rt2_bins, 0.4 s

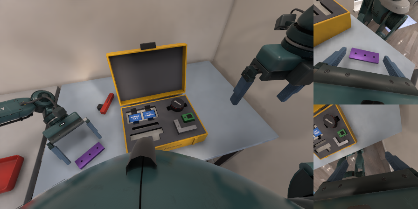R 301 -269 273, 0 -1 -100, 0 -100 1, 110. L 309 238 43, -57 -56 -60, -70 71 0, 110. Base. Head -5 50. Camera 106 -6 507, 63 -5 -77, -8 -100 0

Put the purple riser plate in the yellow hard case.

0 128 128 128 128 128 128 0 128 128 126 128 128 126 0 128 128 128 128 128
